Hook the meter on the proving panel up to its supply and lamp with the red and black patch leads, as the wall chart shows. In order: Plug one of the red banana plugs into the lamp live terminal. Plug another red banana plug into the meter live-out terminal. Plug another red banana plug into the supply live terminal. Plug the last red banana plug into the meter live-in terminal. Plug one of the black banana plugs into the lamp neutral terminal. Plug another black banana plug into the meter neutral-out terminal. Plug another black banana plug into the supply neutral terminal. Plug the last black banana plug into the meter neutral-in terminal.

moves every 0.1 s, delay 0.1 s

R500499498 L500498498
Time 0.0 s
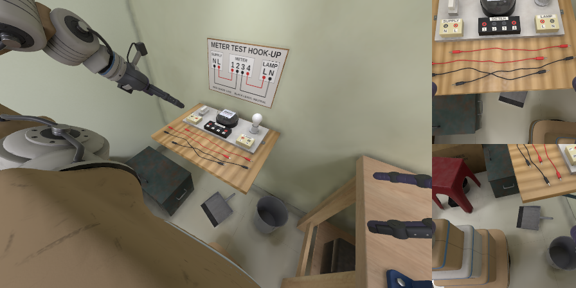C545 R576565277442568544571516569126t500426646i500574647e615500188 L459561359539576552581498442126t500575646i500426647e385519298

R500496499e506506499 L500496498
R500489499e514513497 L500489498e500492502
R500483498e519516497 L500483499e500485502
R500482498e518516500 L500481499e500483503
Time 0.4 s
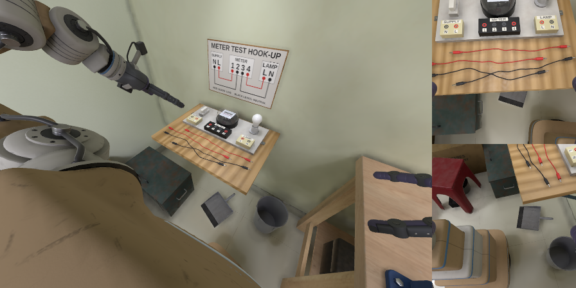C545 R576565278442568544571516569126t500426646i500574647e620507187 L460560359539576552581498442126t500575646i500426647e385519298

R500487498e515518503 L500486498e500487503
Re511520504
hold
R500498499
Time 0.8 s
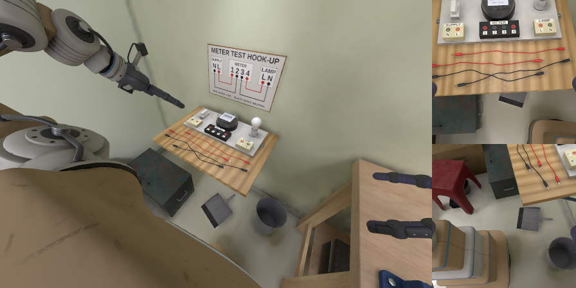C545 R576566277442568544571516569126t500426646i500574647e624517188 L460561359539576552581498442126t500575646i500426647e385519298

hold
hold
B500502498
B498508488
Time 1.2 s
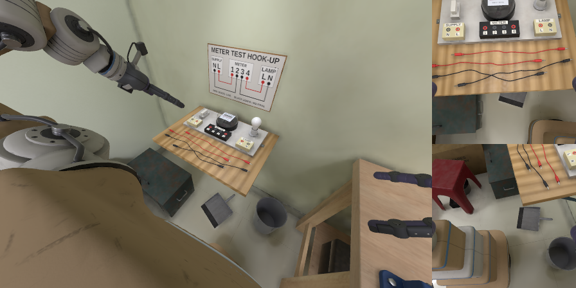C545 R576565278442568544571516569126t500426646i500574647e624517188 L460561359539576552581498442126t500575646i500426647e385519298

B496518473
B494529457
B492539443
B491546433
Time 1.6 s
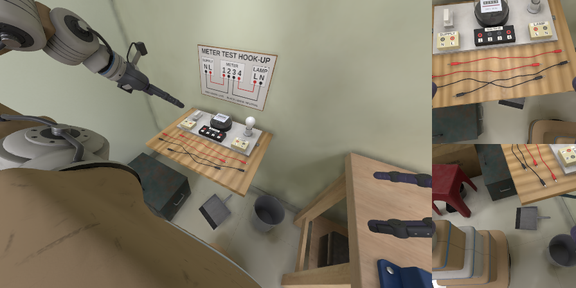C545 R576565278442568544571516569126t500426646i500574647e626517191 L459561359539576552581498442126t500575646i500426647e385519295

B491549428
B491550427
B491548430
B491543437
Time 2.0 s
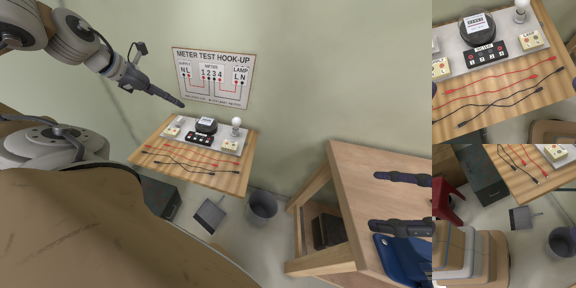C545 R576565278442568544571516569126t500426646i500574647e625517188 L460561359539576552581498442126t500575646i500426647e386519299

B492536447
B494527461
R501499497 B497515478
hold
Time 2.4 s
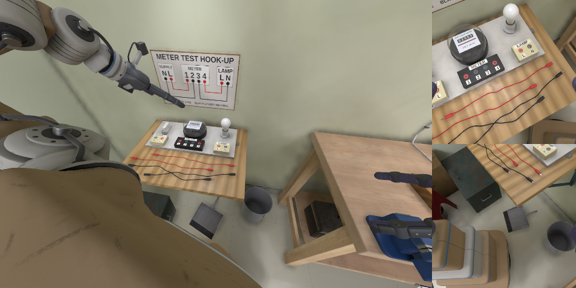C545 R577565277442568544571516569126t500426646i500574647e627517188 L460561359539576552581498442126t500575646i500426647e387519297

hold
hold
hold
hold
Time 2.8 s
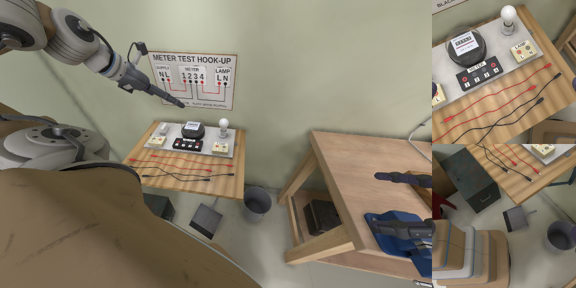C545 R576565277442568544571516569126t500426646i500574647e624517188 L460561359539576552581498442126t500575646i500426647e385519299

hold
hold
hold
L497500499498501496500t500495500i500506500
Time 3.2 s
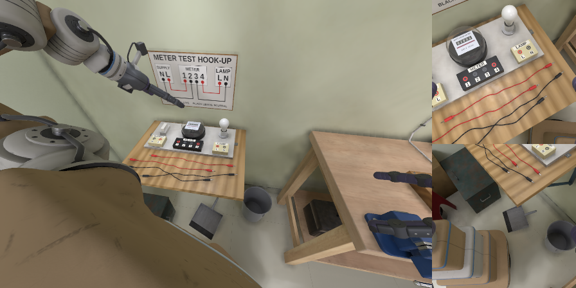C545 R576565278442568544571516569126t500426646i500574647e624517188 L460561359539576552581498442126t500575646i500426647e385519298

L493503500496502492500t500488500i500512500
L488510500494506488500t500488500i500512500
L488518499493511486500t500490500i500511500
L492532498489513484500t500493500i500511500
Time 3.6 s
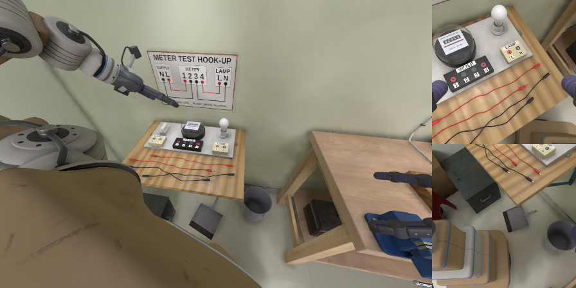C545 R576565277442568544571516569126t500426646i500574647e624517188 L456565359555572542574481436105t500561646i500439647e381529292

L497544495485512484500t500495500i500511500
L505551493484507488500t500495500i500511500
L512553491485502493500t500494500i500511500
L519552489486496498500t500493500i500511500
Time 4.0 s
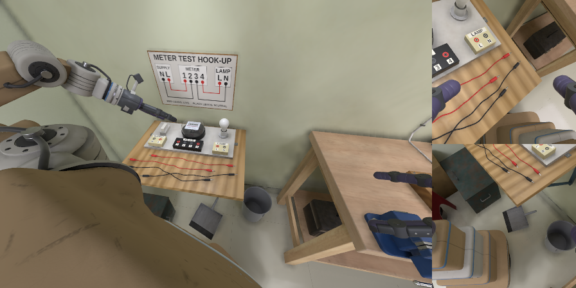C545 R576565278442568544571516569126t500426646i500574647e625517188 L458582357570567522562457434088t500555646i500451647e380536292

L523549488486491501500t500492500i500511500
L529547488487486503500t500492500i500512500e508510526
L532544490488482505500t500492500i500512500e512509533
L537541492488477507500t500492500i500512500e519509545
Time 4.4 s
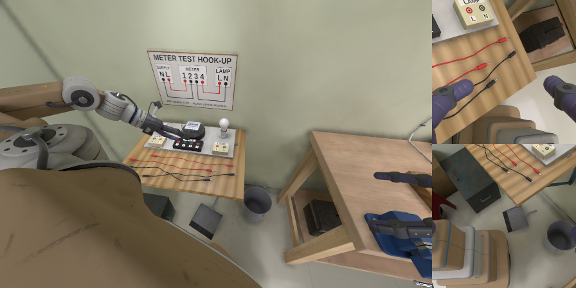C545 R576565278442568544571516569126t500426646i500574647e624517188 L470605353566573519572446456061t500544646i500466647e383541304

L539538492487473507500t500492500i500513500
L538530494488472506500t500489500i500513500
L536525495488472506500t500488500i500506500
L533519497489473505500t500488500i500506500
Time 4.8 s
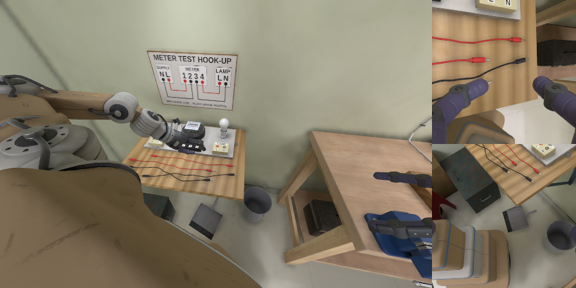C545 R576565277442568544571516569126t500426646i500574647e624517188 L485620351550583526586449496035t500532647i500480647e397544326

L530514499490473504500t500487500
L529511500490473503500t500496499i500506498
L529509501490473503500t500488495i500520492
L531507503489471502500t500496499i500505499
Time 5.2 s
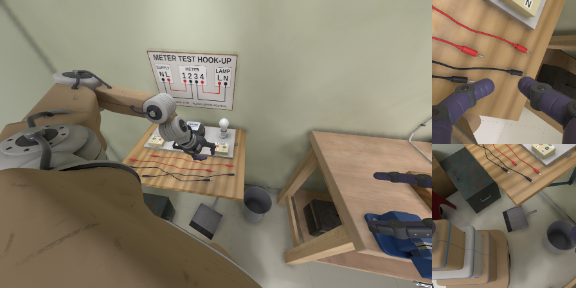C545 R576565277442568544571516569126t500426646i500574647e624517188 L495626352538588529583454531021t500522646i500485646e414547339

L531506504489469500500t500488497i500512495
L530504504488467499500t500501503i500490504e557497514
L529503505488466498500t500502502
L527501506490468497500
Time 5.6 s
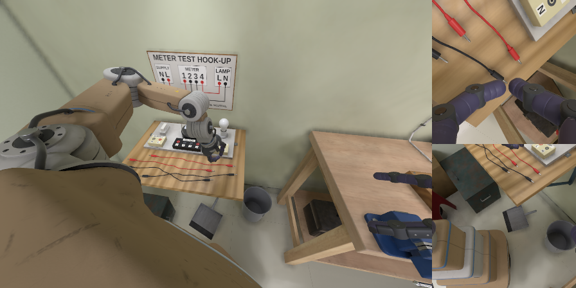C545 R576565277442568544571516569126t500426646i500574647e624517188 L507629354526593527561463570006t500514645i500491644e438548348

L524501506491470495500
L519502506493474495500
L514505506495479495500
L509512505498487497500
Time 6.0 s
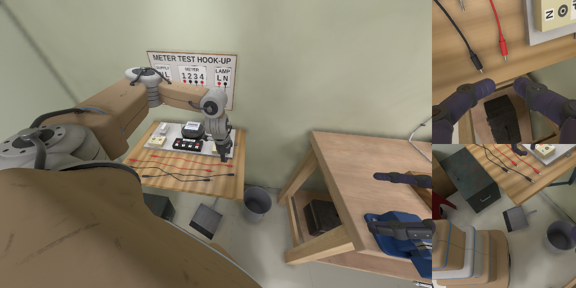C545 R576566277442568544571516569126t500426646i500574647e624517187 L516631357520595525522471593016t500517646i500484647e453549349

L505516505
L502512503
L500504501
hold
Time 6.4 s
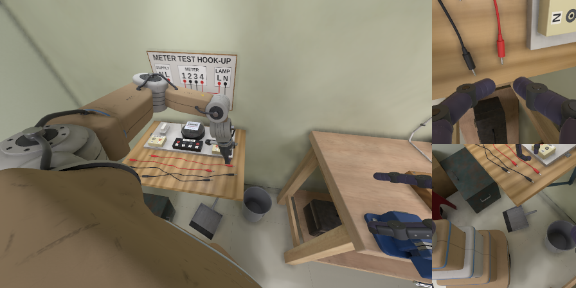C545 R576566277442568544571516569126t500426646i500574647e624517187 L518636359520595525518471594016t500517646i500484647e454552349

hold
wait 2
L499497498
hold
hold
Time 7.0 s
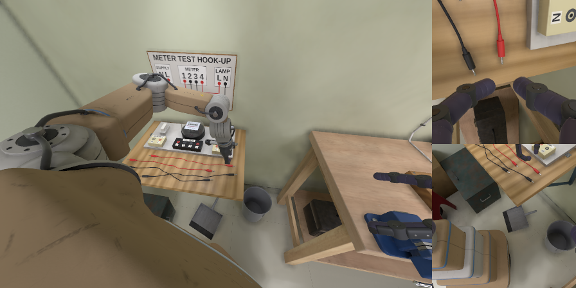C545 R576566277442568544571516569126t500426646i500574647e624517187 L518636358520595525518471594016t500517646i500484647e454552349

hold
L501508504495499503500
L502517509490498506500
L503523511488498507500
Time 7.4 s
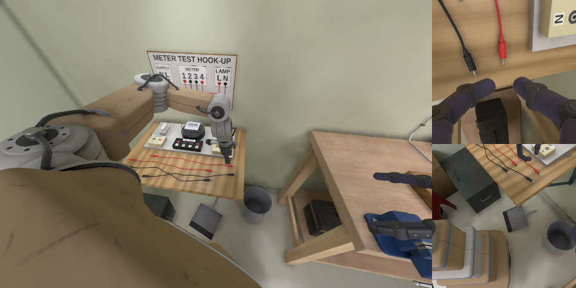C545 R576566277442568544571516569126t500426646i500574647e624517188 L518638360517596521518476595016t500517646i500484647e455552349

L503523510489498507500
L503522509491499506500
L502522507492499505500
L501521506494499504500
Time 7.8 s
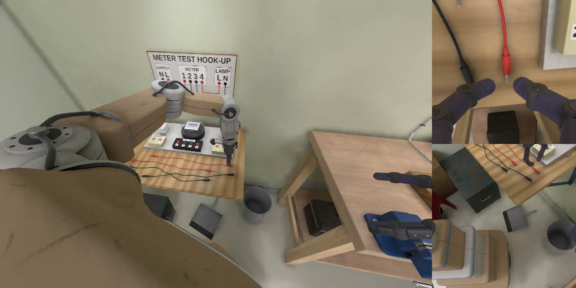C545 R576566277442568544571516569126t500426646i500574647e624517187 L519648364508600506517493598016t500517646i500484647e465556347

L501519505495499503500
L500517502
L500515501499500500500
L499512500500500500500
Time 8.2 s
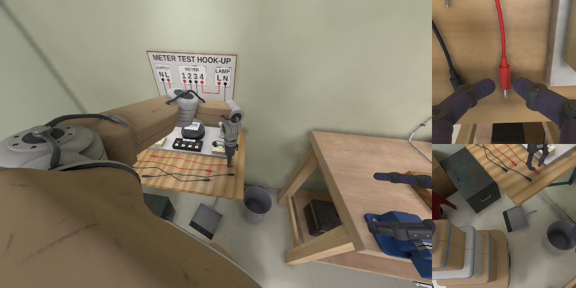C545 R576566277442568544571516569126t500426646i500574647e623517187 L520657365504600499517500599016t500517646i500484647e475561343

L499509499
hold
hold
hold
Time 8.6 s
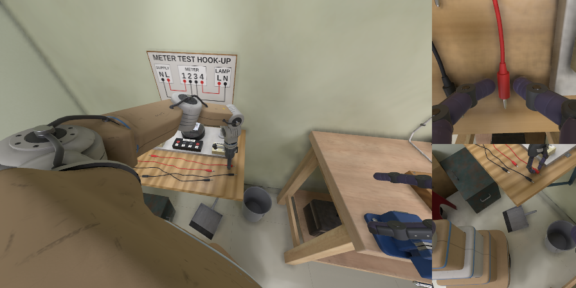C545 R576566277442568544571516569126t500426646i500574647e624517187 L520660366504600499517500599016t500517646i500484647e477563342

L498499499
hold
L498500498
L498501498
L498501499
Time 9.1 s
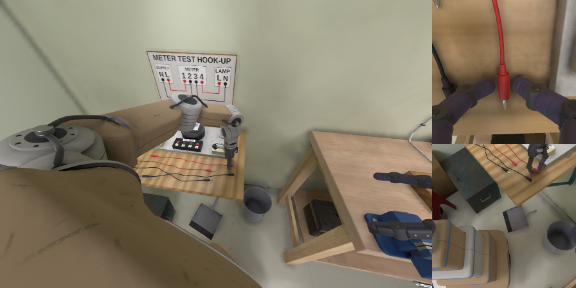C545 R576566277442568544571516569126t500426646i500574647e624517187 L520661366504600499516500599016t500517646i500484647e477563342

hold
hold
hold
L499501498501499501500
L499502498
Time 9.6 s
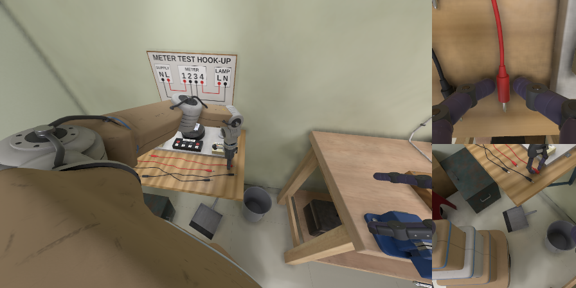C545 R576566277442568544571516569126t500426646i500574647e624517187 L520661366503600500516500599016t500517646i500484647e478564341

L499502498500499500500
hold
hold
L499501498t500495500i500504500
L499500498
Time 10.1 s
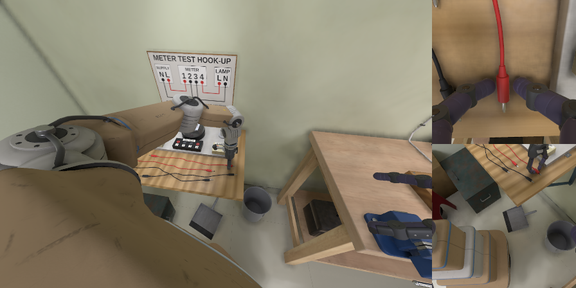C545 R576566277442568544571516569126t500426646i500574647e624517188 L520661366503600500515500599016t500517646i500484646e478564341

hold
Lt500495500i500504500
Lt500495500i500499500
Lt500499499i500502499
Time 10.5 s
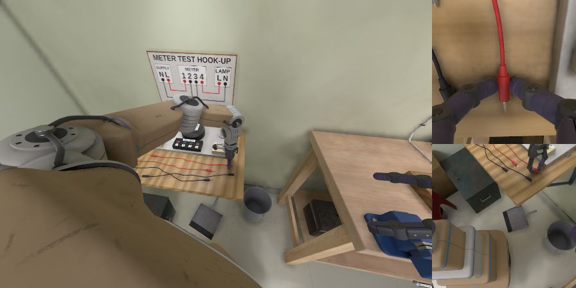C545 R576566277442568544571516569126t500426646i500574647e624517188 L520661366503600500515499599009t500513646i500487647e478564341

Lt500496498i500508497
Lt500494497i500513495
Lt500493497i500511496
hold
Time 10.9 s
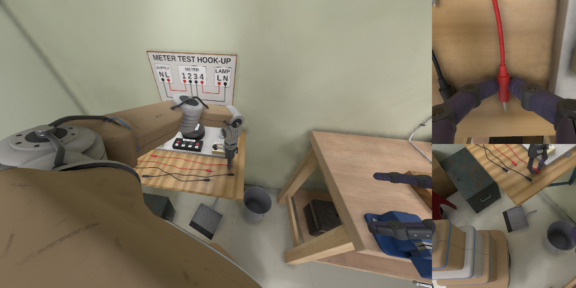C545 R576566277442568544571516569126t500426646i500574647e624517187 L520661366503600500515499599007t500512646i500488646e478564341

L498498498
L496487498501500500500t500493497
L492475499502500500500
L484466503505500499500
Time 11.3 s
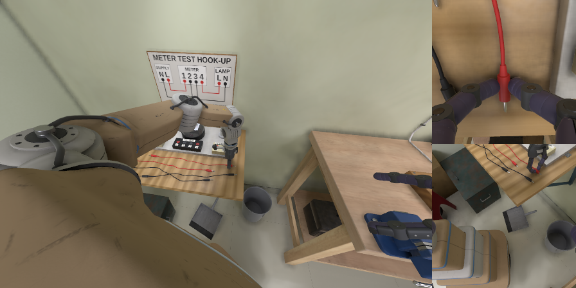C545 R576566277442568544571516569126t500426646i500574647e623517187 L519658366503600501515498599007t500512646i500489646e474561343

L476464507508501499500
L469468513511502498500
L468477519513502498500e460485508
L473488524512501498500e470491504
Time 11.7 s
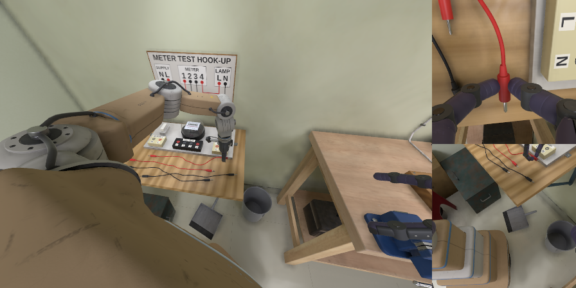C545 R576565277442568544571516569126t500426646i500574647e624517187 L512647369505599511516488598006t500512645i500489646e461555348

L482500525509501498500e484499501
L491508523506501499500
L497511517
L500507508502500500500
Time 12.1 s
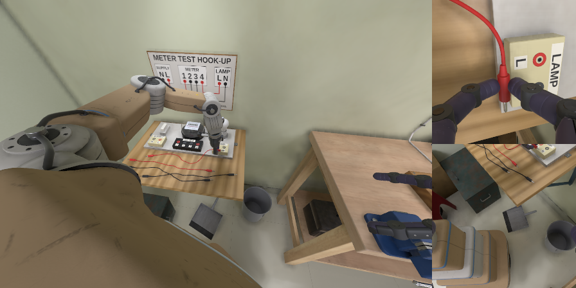C545 R576566277442568544571516569126t500426646i500574647e624517187 L504646380508597525517474595006t500512645i500489646e452554349

hold
hold
hold
hold
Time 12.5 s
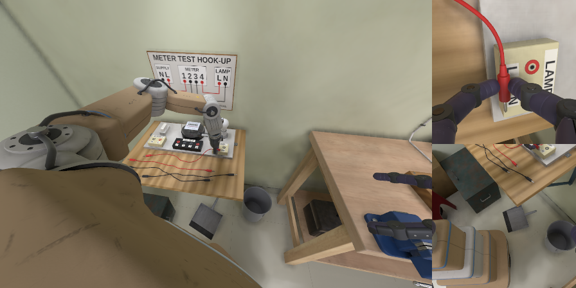C545 R576566277442568544571516569126t500426646i500574647e624517187 L504648382508596526517473595006t500512645i500489646e452555349

hold
hold
hold
hold
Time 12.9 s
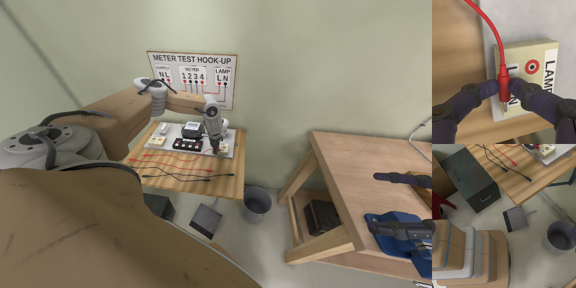C545 R576566277442568544571516569126t500426646i500574647e624517187 L504648382508596526517473595006t500512645i500489646e452555349

hold
hold
hold
hold
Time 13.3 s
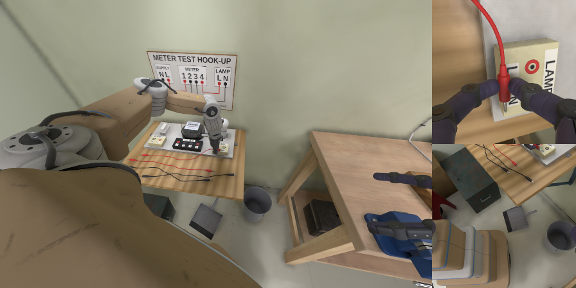C545 R576566277442568544571516569126t500426646i500574647e624517187 L504648382508596526517473595006t500512645i500489646e452555349

hold
L496500501
L494501502501499501500
L495504501
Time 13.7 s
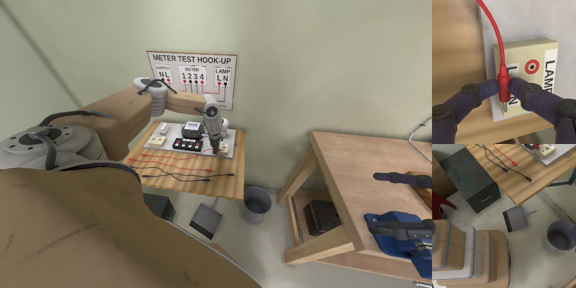C545 R576566277442568544571516569126t500426646i500574647e624517187 L503648383508596526517473595006t500512645i500489646e452555349

L498505499
L499508499
L499509499
L499508498
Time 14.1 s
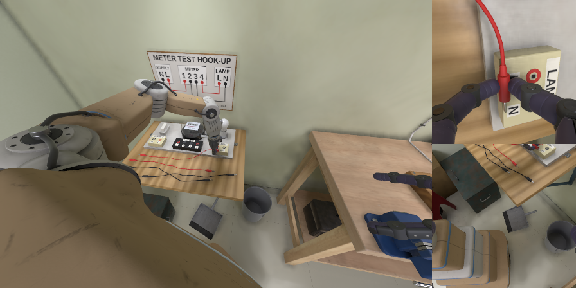C545 R576566277442568544571516569126t500426646i500574647e624517188 L502651383507596527517472595007t500512645i500489646e453557348

hold
hold
L498504498499500500500
L498502498t500489497i500513495
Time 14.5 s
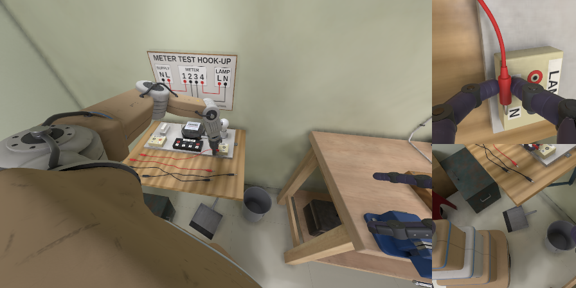C545 R576566277442568544571516569126t500426646i500574647e624517188 L502652384507596528516471594007t500513645i500489645e453557349

L499492498t500482492i500524488
L498480499500501501500t500474486i500534479
L496472501503505506500i500535478
L494470503506511512500
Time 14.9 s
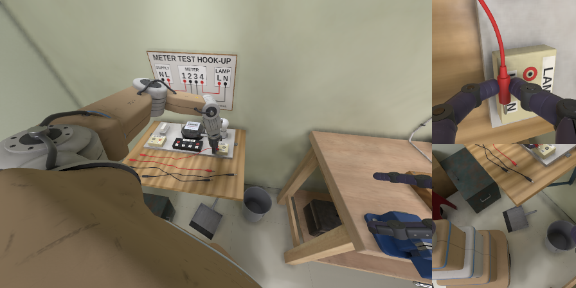C545 R576566277442568544571516569126t500426646i500574647e624517187 L502645383505596529520471594005t500511645i500489645e452554349

L492476505510516516500
L492482506513520518500
L493488506514522518500
L496491506515522517500
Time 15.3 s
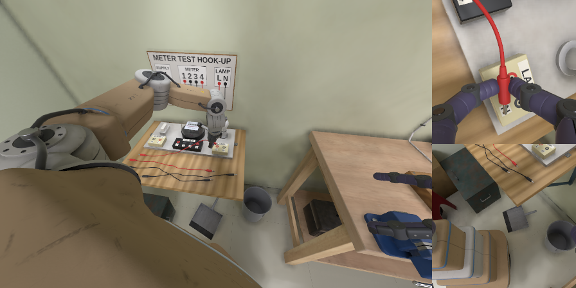C545 R576566277442568544571516569126t500426646i500574647e624517187 L498638387493589544550465579005t500511645i500489645e457550349

L497494505516522517500
L500495504517522516500e518500498
L501497504518522515500
L503498504518521513500
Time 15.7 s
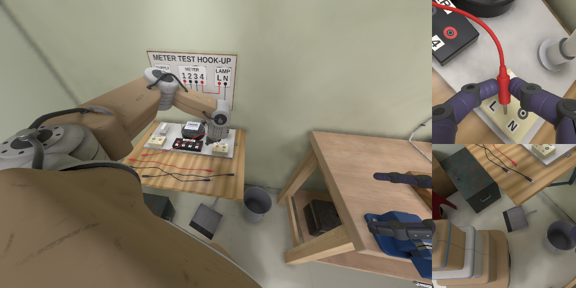C545 R576565277442568544571516569126t500426646i500574647e624517187 L498636390492574566579465550005t500511645i500489645e462549349

L504500502519521513500
L505501501520521513500
L507502500522520512500e511523494
L508502500523518512500e506530493
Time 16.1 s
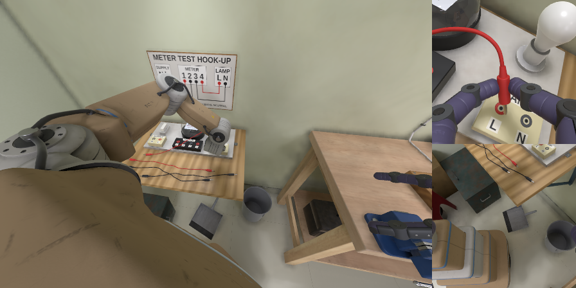C545 R576565277442568544571516569126t500426646i500574647e624517187 L500636391501556583594470519005t500511645i500489645e466553347

L508502499525515512500e511535489
L507501498525512512500e516535485
L507500496523505511500
L505499495521499511500
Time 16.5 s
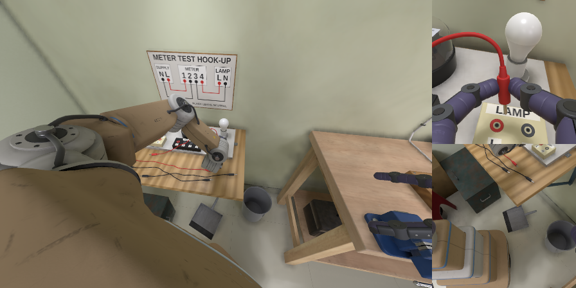C545 R576565277442568544571516569126t500426646i500574647e624517187 L505636392510523597599488492005t500511645i500489645e471570341

L500500494518494510500
L496502495514493507500
L495507496508495504500
L497512497504498501500
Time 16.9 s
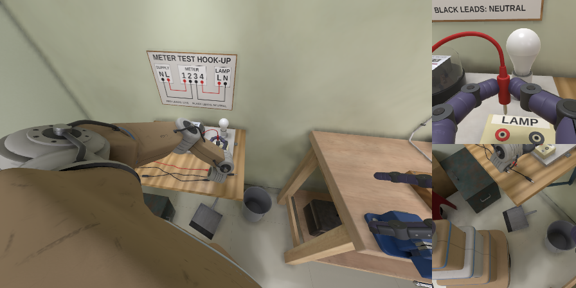C545 R576565277442568544571516569126t500426646i500574647e624517187 L504637391501505600600500499005t500511645i500489645e475583333

L499508498
L499502499500501500500
hold
hold
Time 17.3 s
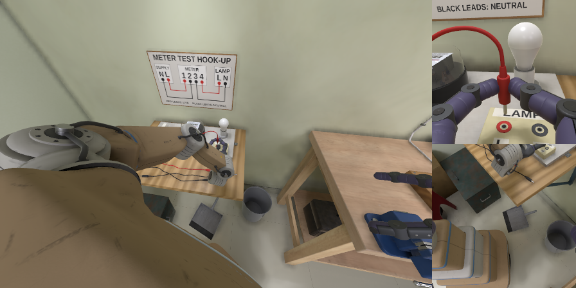C545 R576565277442568544571516569126t500426646i500574647e624517188 L504640391501503600600500499005t500511645i500489645e477584331

hold
hold
L498504499501499500500
L497510500502500500500
L498511499
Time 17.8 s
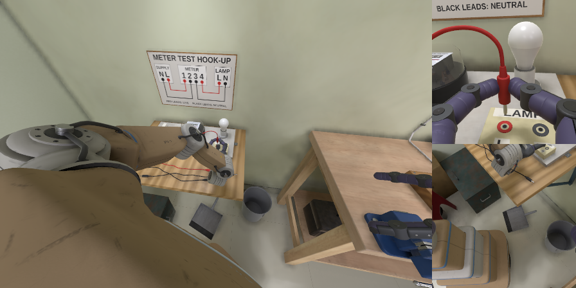C545 R576565277442568544571516569126t500426646i500574647e624517188 L504641391501502600600500499005t500511645i500489645e479585329

L499508499
L499507499
L499505499
hold
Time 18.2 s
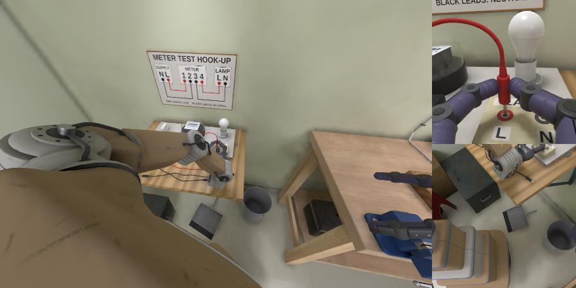C545 R576565277442568544571516569126t500426646i500574647e624517188 L503645391501501600600500499005t500511645i500489645e481587327

hold
hold
hold
L499502499
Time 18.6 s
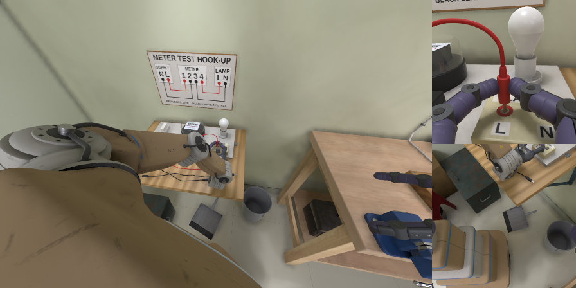C545 R576565277442568544571516569126t500426646i500574647e624517188 L504646391501502600600500499005t500511645i500489645e481587326

L499505499
L498507499
L499507498
L499506499
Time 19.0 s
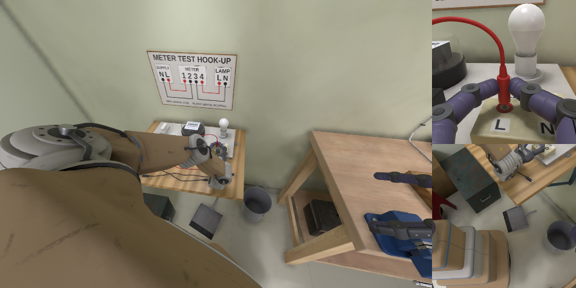C545 R576565277442568544571516569126t500426646i500574647e624517188 L504648391501501600600500499005t500511645i500489645e482589324

L499507498
L498507498
L498507498
hold
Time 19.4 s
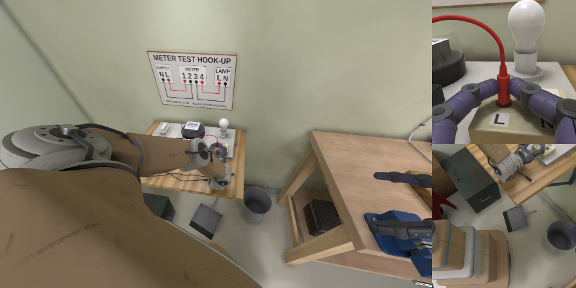C545 R576565277442568544571516569126t500426646i500574647e624517188 L504650392501501600600500499005t500511645i500489645e483590323

Lt500476487i500536477
hold
hold
hold
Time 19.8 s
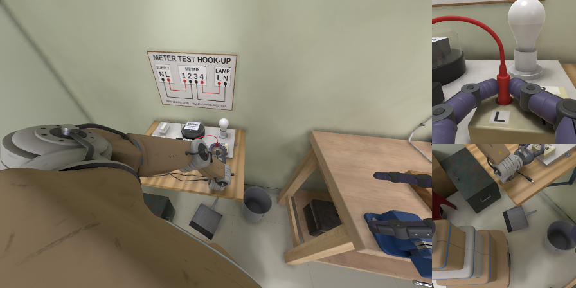C545 R576565277442568544571516569126t500426646i500574647e624517188 L504650392501501600600500499005t500511645i500489645e483591322

L499501498
L499499498
L499498498
L499497498
hold
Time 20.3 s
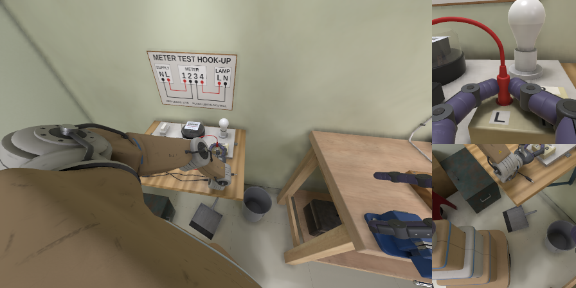C545 R576565277442568544571516569126t500426646i500574647e624517188 L504650391501502600600500499005t500511645i500489645e482590323

hold
L499498498t500482491i500528484
L499499498t500494498i500510496
Lt500501500i500499500
